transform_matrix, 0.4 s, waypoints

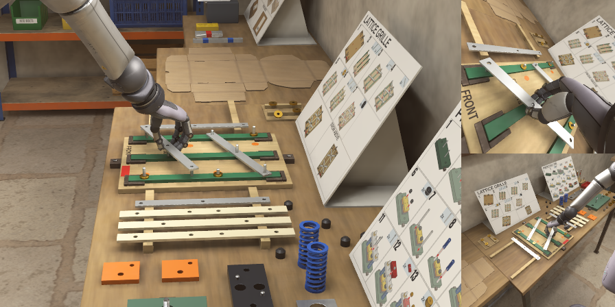R 454 -216 47, -3 15 -99, 98 19 -1, 15, tips 13 25 104, 18 53 105, 4 53 105, -10 53 102. Base. Camera 113 -1562 628, 30 86 -40, 94 -33 1
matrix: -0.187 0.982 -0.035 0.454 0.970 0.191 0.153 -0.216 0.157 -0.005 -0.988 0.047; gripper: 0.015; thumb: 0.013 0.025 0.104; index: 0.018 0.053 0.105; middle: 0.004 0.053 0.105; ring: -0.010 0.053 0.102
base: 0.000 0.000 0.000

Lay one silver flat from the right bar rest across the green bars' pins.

matrix: -0.188 0.982 -0.033 0.455 0.969 0.191 0.159 -0.215 0.162 -0.003 -0.987 0.044; gripper: 0.000; thumb: 0.013 0.044 0.098; index: 0.017 0.041 0.101; middle: 0.004 0.046 0.102; ring: -0.010 0.051 0.101
